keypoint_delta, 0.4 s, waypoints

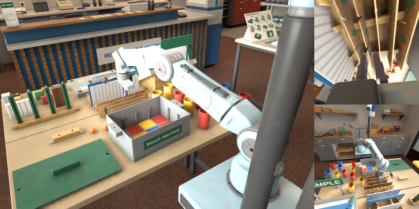R -188 542 1091, -6 99 12, 53 13 -84, 14. Base. Camera 661, -1 50 87, 100 3 0

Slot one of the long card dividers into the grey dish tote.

R493549506498499501498499502 B500500500
